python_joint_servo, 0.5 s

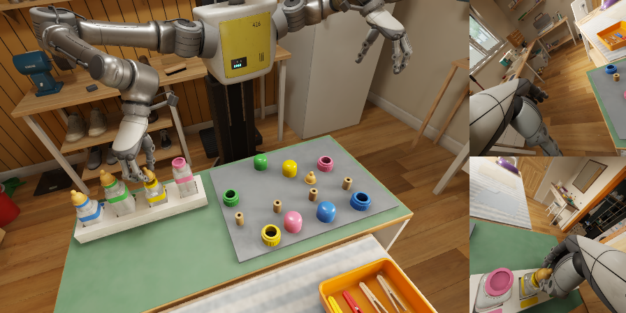R joints 82 104 -84 115 -113 71 -100, 512 -507 989, 0 0 -100, 71 -71 0, 20, tips 16 32 134, 26 68 135, 7 68 135, -11 47 60. L joints 79 77 -57 143 72 -98 98, 530 241 1096, 0 0 -100, -96 -29 0, 104, tips 9 10 133, 25 -112 135, 7 -113 135, -11 -113 131. Torso joints 665. Base. Camera 1024 -445 1413, -70 26 -66, 42 90 -9
right.servo_j([1.430, 1.823, -1.467, 2.001, -1.973, 1.239, -1.738])
right.gripper.move(0.020)
right.move_thumb(0.016, 0.032, 0.134)
right.move_index(0.026, 0.068, 0.135)
right.move_middle(0.007, 0.068, 0.135)
right.move_ring(-0.011, 0.047, 0.060)
left.servo_j([1.387, 1.350, -0.989, 2.498, 1.249, -1.710, 1.712])
left.gripper.move(0.104)
left.move_thumb(0.009, 0.010, 0.133)
left.move_index(0.025, -0.112, 0.135)
left.move_middle(0.007, -0.113, 0.135)
left.move_ring(-0.011, -0.113, 0.131)
torso.move(0.665)
base.move(0.000, 0.000, 0.000)

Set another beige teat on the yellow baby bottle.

right.servo_j([1.417, 1.821, -1.472, 2.002, -1.987, 1.221, -1.723])
right.gripper.move(0.004)
right.move_thumb(0.015, 0.041, 0.131)
right.move_index(0.025, 0.063, 0.134)
right.move_middle(0.007, 0.064, 0.134)
